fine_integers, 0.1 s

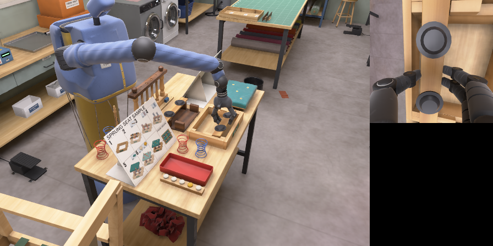R 857 273 934, 15 5 -99, -94 -30 -16, 43, tips 0 -33 176, 15 33 178, -15 33 177. Base. Camera 1687 -983 1992, -55 60 -58, 74 68 0
85749,27349,93379,-24266,17808,-1408,4340,0,-3336,17584,1517,3253,17765,-1517,3256,17747,0,0,0

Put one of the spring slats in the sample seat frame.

85559,27104,93051,-24729,18144,-844,2886,0,-207,16404,1517,766,16971,-1517,762,16951,0,0,0
